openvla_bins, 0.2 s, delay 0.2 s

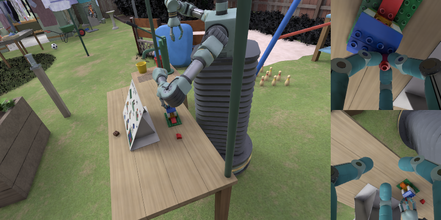R 80 -556 1343, 17 78 60, 45 48 -75, 39, tips 0 -28 146, 24 14 146, -24 14 146. L 6 -29 1194, 16 78 60, -32 62 -72, 10, tips 0 12 146, 12 -7 145, -12 -7 146. Base. Camera 802, -16 -78 -60

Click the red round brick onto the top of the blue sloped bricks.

128 128 128 128 128 128 70 128 128 128 128 128 128 128 128 128 128 128 128 128 128 128 31 128 132 128 131 126 128 125 126 127 128 128 128
